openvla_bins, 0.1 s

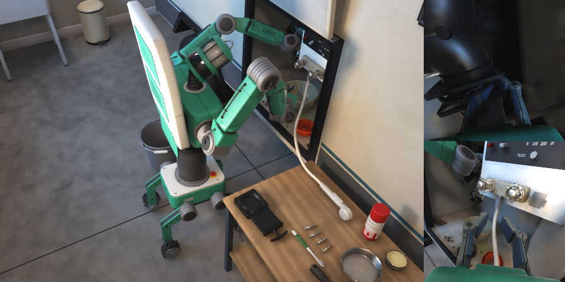R 406 -252 1913, 48 -61 63, 88 33 -36, 26. L 576 -610 2078, 85 -49 20, -19 -64 -75, 6. Base. Camera 2037, -1 -72 -69

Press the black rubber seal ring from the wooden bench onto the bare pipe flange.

128 128 128 128 128 128 58 130 127 129 128 128 128 0 128 128 128
